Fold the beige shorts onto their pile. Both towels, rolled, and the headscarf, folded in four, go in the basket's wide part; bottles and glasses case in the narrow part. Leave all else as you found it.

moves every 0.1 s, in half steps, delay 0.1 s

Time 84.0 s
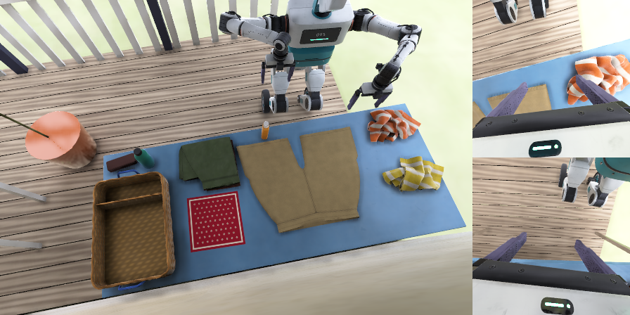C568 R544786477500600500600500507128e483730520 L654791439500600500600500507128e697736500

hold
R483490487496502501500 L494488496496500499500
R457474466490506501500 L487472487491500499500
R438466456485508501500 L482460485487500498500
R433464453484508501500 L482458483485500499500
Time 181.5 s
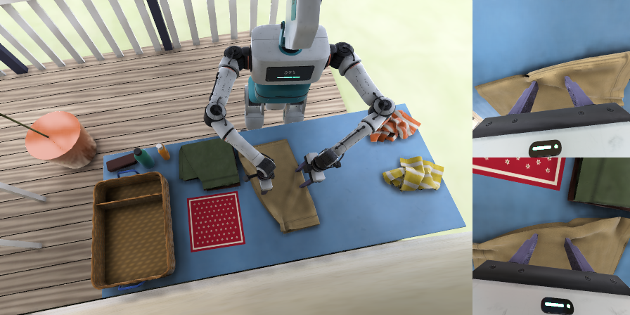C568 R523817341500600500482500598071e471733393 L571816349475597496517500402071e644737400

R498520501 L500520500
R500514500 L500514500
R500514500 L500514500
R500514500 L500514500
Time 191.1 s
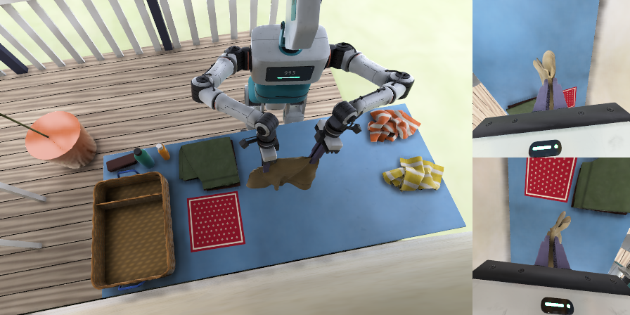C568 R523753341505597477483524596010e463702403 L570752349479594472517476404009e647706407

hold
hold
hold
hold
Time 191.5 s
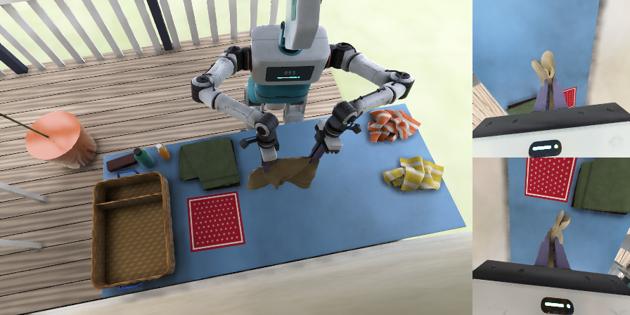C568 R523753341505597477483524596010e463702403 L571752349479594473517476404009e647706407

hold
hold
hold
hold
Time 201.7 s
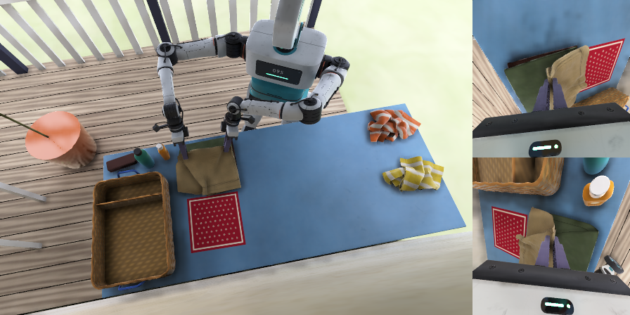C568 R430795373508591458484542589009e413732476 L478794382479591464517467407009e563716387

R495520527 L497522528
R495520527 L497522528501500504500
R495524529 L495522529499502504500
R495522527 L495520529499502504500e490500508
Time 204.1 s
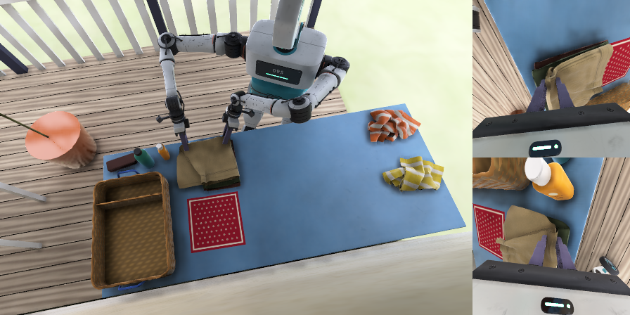C568 R427809390508590457484544589024e412735493 L476808400470588462517466408024e556721391

hold
hold
hold
hold
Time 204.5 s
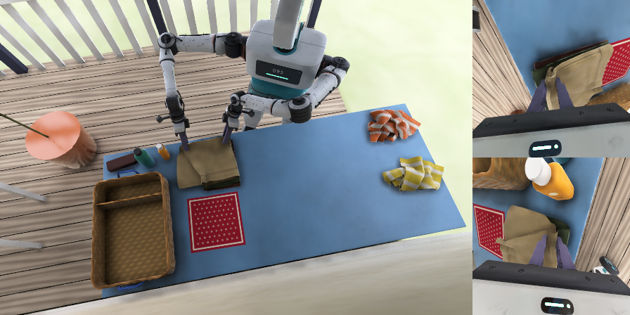C568 R427809390508590457484544588024e412735493 L476808400470588462517466408024e556721391

hold
R499494509 L498494507503500501500
R499490515 L497488516505500502500
R500488519 L496486518508500504500
R500488519 L496488518508502504500
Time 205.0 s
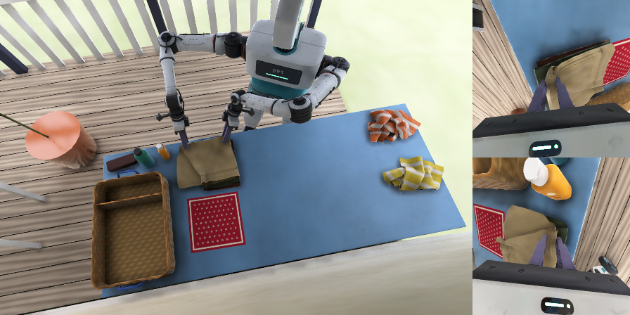C568 R427808393508590457484544588024e412735496 L475806402469588465517469406024e557720391

R498492520503500501500 L498492518508502504500
R499496522504500501500 L496496520508500506500
R499498522506500500500 L497498522508500506500
R499500522506500500500 L497500522508502506500
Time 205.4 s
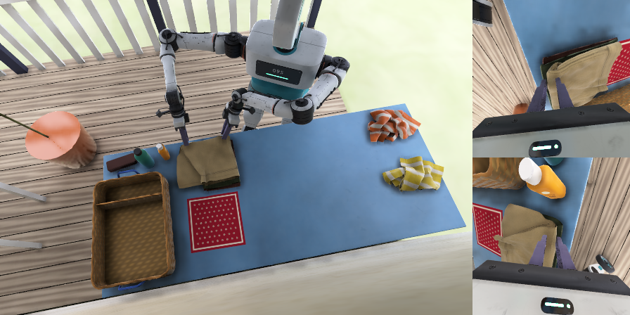C568 R427806398507591459484541590024e413735499 L474805407465589471518475405024e558721389

R499500522507498502500 L497500522508502506500
R501496521507498502500 L496496520508502506500
R505478513507500502500 L502476512508500504500e513486494
R510458505509500501500 L512458504506500500500
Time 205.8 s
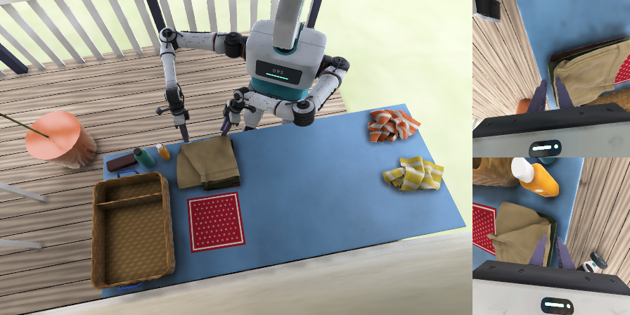C568 R427804402506593464483537592024e413734500 L474803411462589476517482403024e560720388

R513448500509500501500 L516450499506500500500
R515448495509500501500 L517448494508500499500
R522452478511500501500 L525450481507500496500
R531454460511500501500e499474429 L538454462504498494500
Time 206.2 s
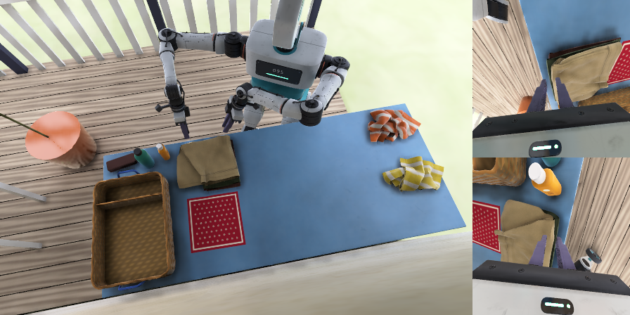C568 R430793400506595471483530594024e412732493 L478792409463591481517487402024e567715385

R534456450510500503500e503470421 L543458452502498493500
R536454450510500503500 L543458452502500493500
R536456452509500501500 L541454454504500492500
R534456452507500502500 L543456453504498492500e549476490
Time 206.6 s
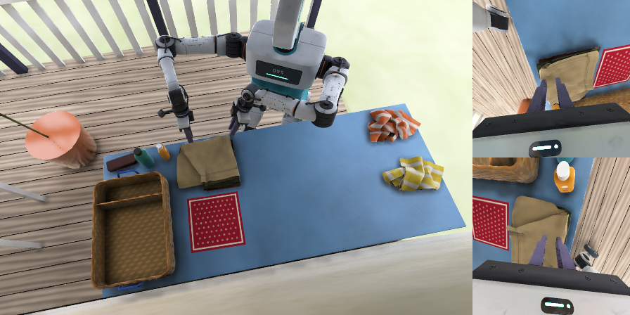C568 R438783389504597478482523596024e414725476 L488782398468593483517488402024e579712381

R534454452507500502500 L543456452504498494500
R531458455509500501500 L539460455502498495500
R520474472 L524476473501500496500
hold
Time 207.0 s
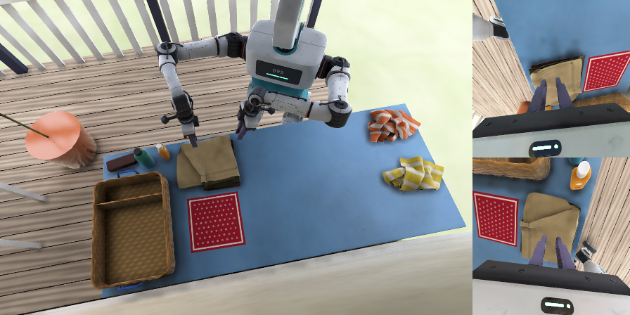C568 R445775380503599484482517597024e419720462 L496774390471594485518490402024e588708379

R498500501
L498500501
hold
hold
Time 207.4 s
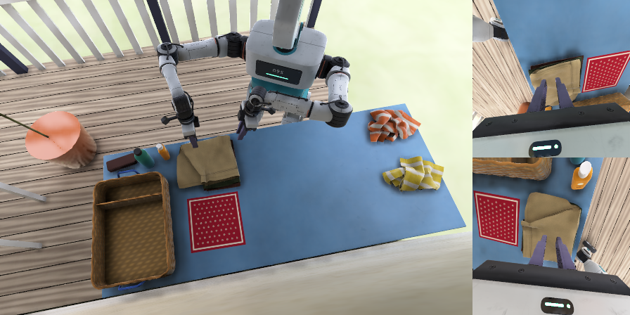C568 R445775380503598483482517597024e418720462 L496774390471595485517489402024e587708379

B500500504
B500500513
B500500527
R504500499 L502500499 B500500540
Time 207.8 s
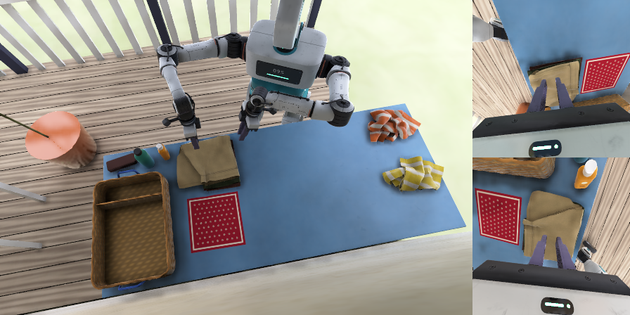C568 R449775376504598483478517596024e419720457 L499774388472595483521489403024e591708381

L504500499 B500500552
R501500497 B500500561
R501500497 B500500568
B500500572
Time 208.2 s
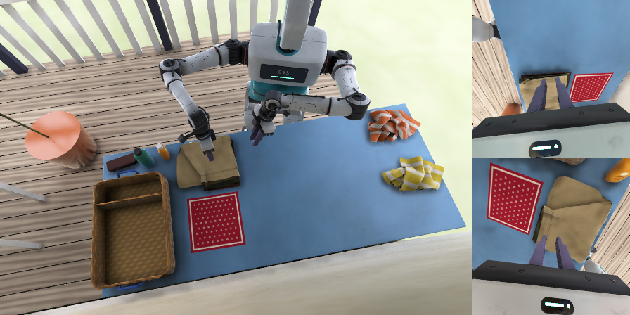C568 R470775359507598484461517591024e426720433 L518774380475595478539489408024e609708390

B500500573
L500500500 B500500570
B500500565
B500500557
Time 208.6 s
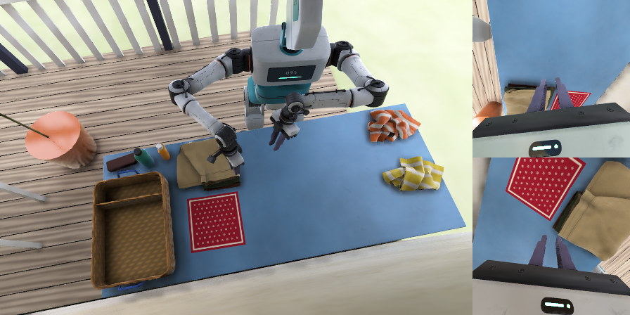C568 R498775345510599486443517580024e440720407 L540774375480595474557489419024e628708405

B500500547
R498500501 B500500535
B500500521
R496500501 L498500501
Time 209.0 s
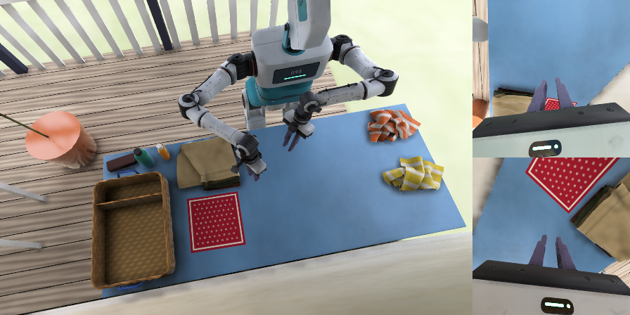C568 R514775340511599487434517573024e449720395 L553774374484594472566489426024e636708414

hold
L497500499
hold
L500500500
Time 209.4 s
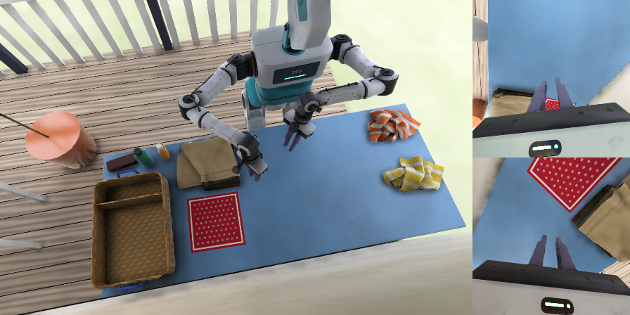C568 R513775340512598487434517573024e448720396 L552774374484595472566489426024e636708414

hold
hold
R500500500500500500540 L506498500500500500540
R505496502 L535494505503500497500
R509492508497498499500 L567488511504500494500
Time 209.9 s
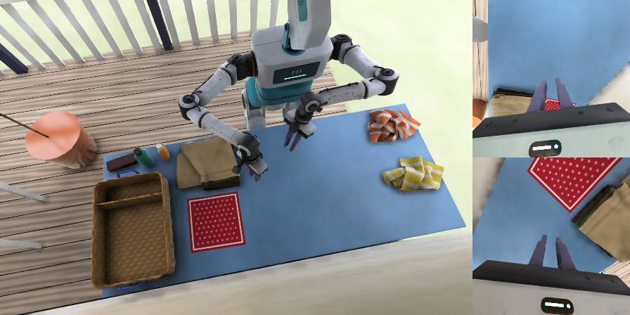C568 R514775340512598487434517573024e449720396 L555773375485595473566489426038e638708414

R511488509 L583486514506500494500
R510488509497498499500 L586486515508500493500
R511490509 L585486513508500491500e553492532
R511490507499498498500 L583486514506500492500e550490536
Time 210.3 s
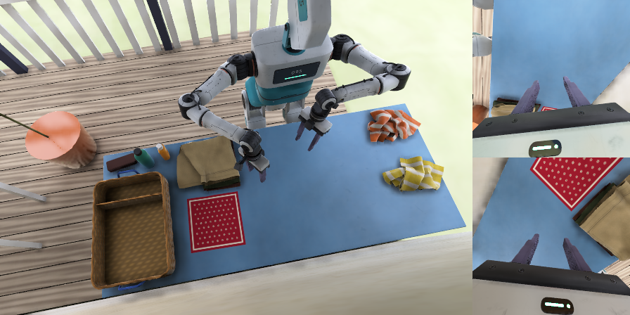C568 R516772342513598486433519572064e448719396 L574770378490597477565489425064e651708421

R511488507497496499500 L583484514506500492500
R510488509497496499500 L585486513508500491500
R510490509 L582486512508498491500
R510490509499498498500 L583486514506498494500
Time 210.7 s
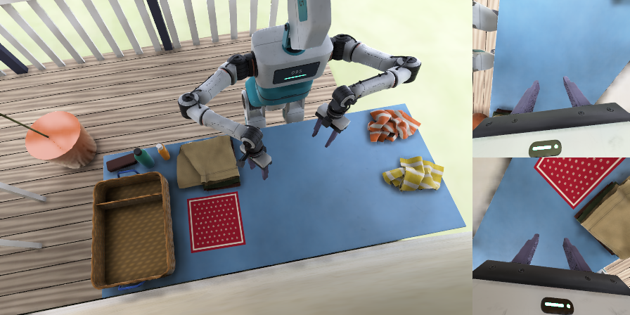C568 R518770344514598484432521570064e448719396 L592767381495598482565489425064e661708429

R511490507497498497500 L583484514506500494500e541498541
R511490507 L585484513508500491500
R510490509499498498500 L583484514508500491500
R510490509499498498500 L584486511506500492500
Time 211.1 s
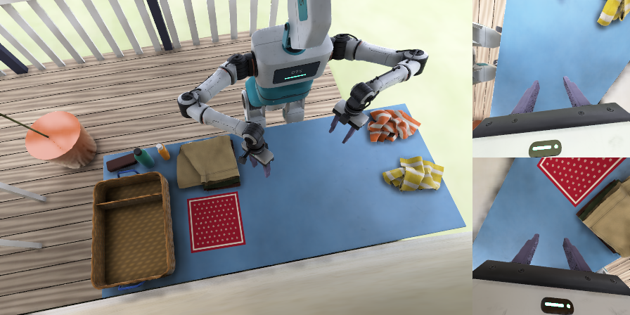C568 R521768346516597483431523569064e448718397 L611763384500599486564490424064e670708438

R509490508497498499500 L584486511506500492500
R511490509497496499500 L583486514506498492500
R520490510496484499500 L584492509504488492500e524500540
R532490512493472498500 L584500505500480494500
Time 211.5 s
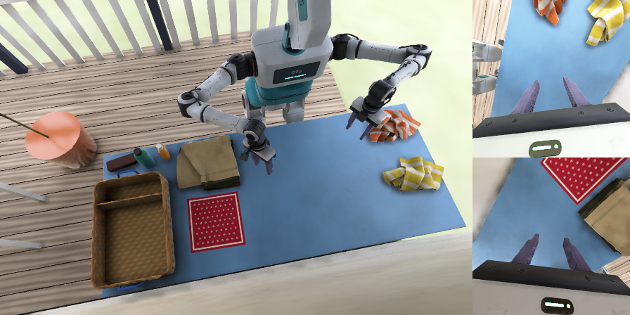C568 R524765348518597482427526564064e448717397 L629761387506599490567489426064e677710446

R537490515491468499500 L584504505497478497500
R537490517491468499500 L582506506497476497500
R537490515493468498500 L584506505496476495500
R537492515493468498500 L582504504496478495500
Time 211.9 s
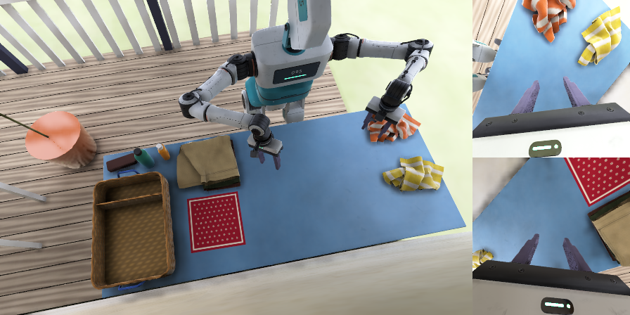C568 R532763351524595481415530543064e450717395 L648762388510599489578485439064e682713456

R537492515491468499500 L582504504497478497500
R537490515491468499500 L584504505497476497500
R537490515493468498500 L584504505496476495500e510506530
R533492516493472498500 L577504503498478494500
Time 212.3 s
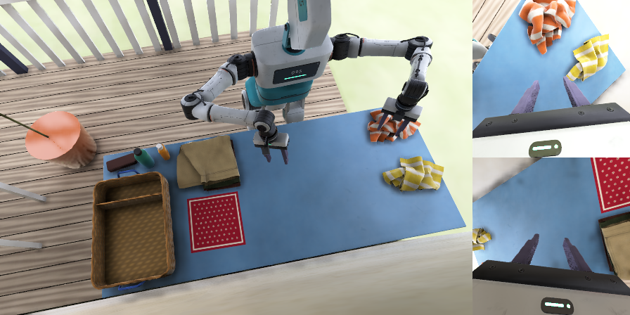C568 R540761354529594481407533518064e453717393 L666763389514598489587482454064e686717463

R518496509496482499500 L547502503
R507498502 L515502501499496498500
hold
hold
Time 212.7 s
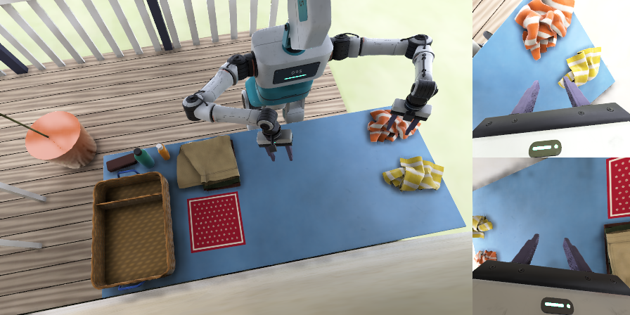C568 R543760355531593482406533510064e454717393 L672763389516598489590481460064e686717465

hold
hold
L519512494503514497478
L537524485509528495500
L545530483511532494500
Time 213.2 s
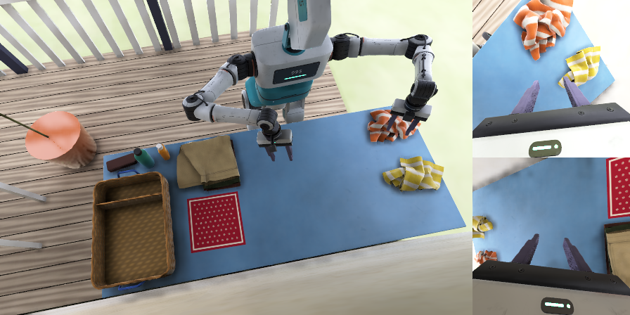C568 R542760356531593482406533510064e454717393 L675765388517598490586480453064e686718464

L543528483510534492500
L544526485508534491500
L543526483508532493500
L543528483508532493500
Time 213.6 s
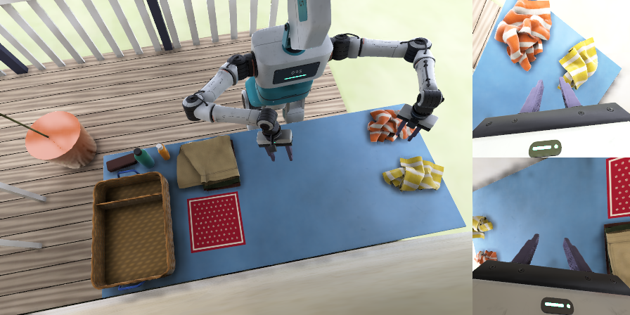C568 R542760355531593482406533511064e454717393 L685771385520598493570481431042e686720462

L543528483508534493500
L545528484510534492500
L545526483509532490500
L543528483508532491500e496498489
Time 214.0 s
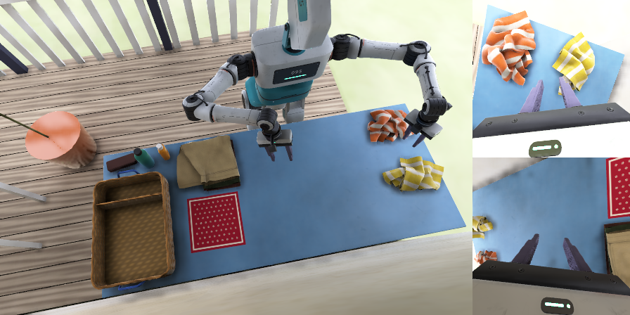C568 R542760355531593482406533511064e454717393 L695777381523597495550484415042e685722458

L541528484508534493500e496500489
L535532484508532493500
L525542485508532493500
L521544487510532492500
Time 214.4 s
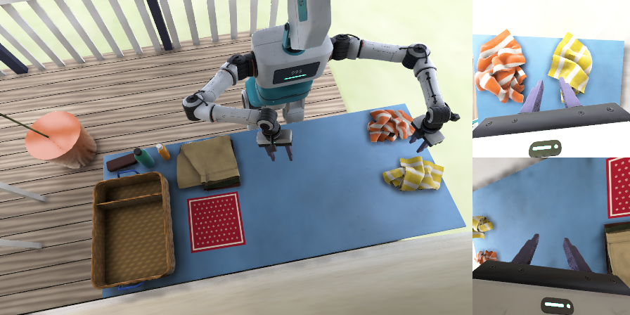C568 R542760355531593482406533511064e454717393 L703784378527596495526488404042e684723456

L519544487510532492500
L519544487508532491500
L519544487508532493500
L521544487508530493500
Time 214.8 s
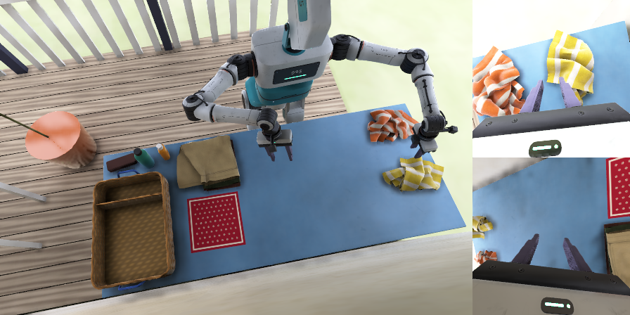C568 R543760355531593482406533511064e454717393 L707794375531595495501495400042e683726452

L519540487508528493500
L510526492505518496500
L503508497
hold
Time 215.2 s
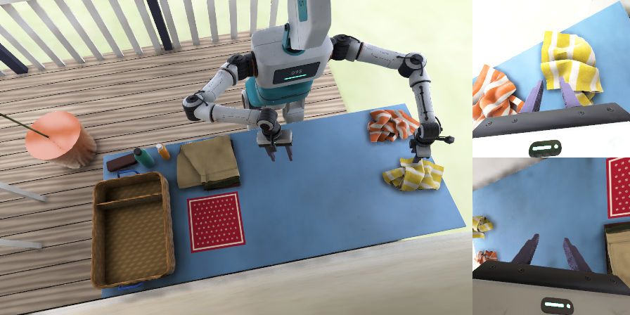C568 R543760355531593482406533511064e454717393 L710802373533594495484500401042e683728451

hold
L499520498
L499540496
L499548496e496512489
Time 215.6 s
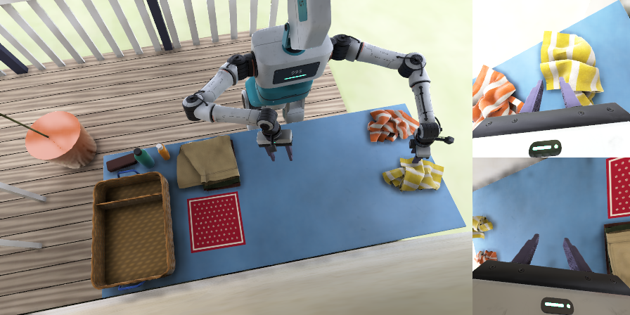C568 R542760355531593482406533511064e454717393 L710804372533594495484500401042e683730450

L499548498e496512489
L499548498e496516489
L499546496e496516493
R500500500 L499532496
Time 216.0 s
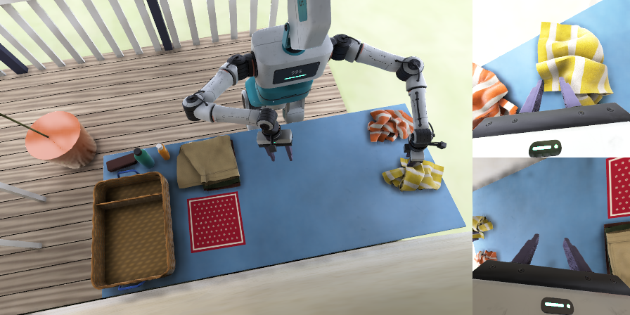C568 R543760355531593482406533511064e454717393 L710815372533594495485500401042e682733447

L500520500
L500512500
L500512500
L500514500
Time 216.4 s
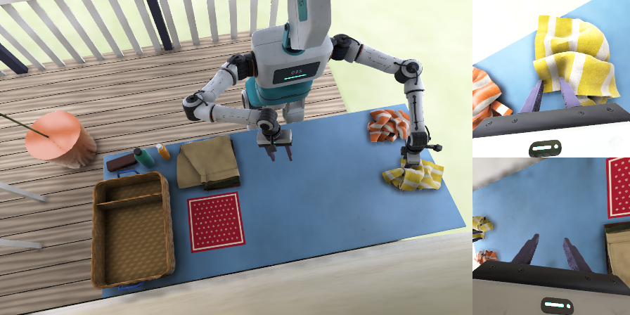C568 R542760355531593482406533511064e454717393 L710819371533594495485500401042e681735447

L500512500
L500508500
hold
hold
